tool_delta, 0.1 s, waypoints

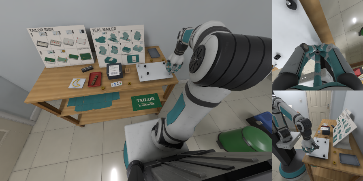R 272 489 529, 0 100 1, 31 1 -95, 13, tips 0 -14 147, 13 -4 146, 8 12 146, -9 12 147, -14 -5 146. Base. Head -11 55. Camera 1363, 0 82 57, 100 0 0

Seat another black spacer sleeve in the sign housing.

R499501519499500502488t500510495i489502494m493490493r508489493l513504493 B500499500 E502500
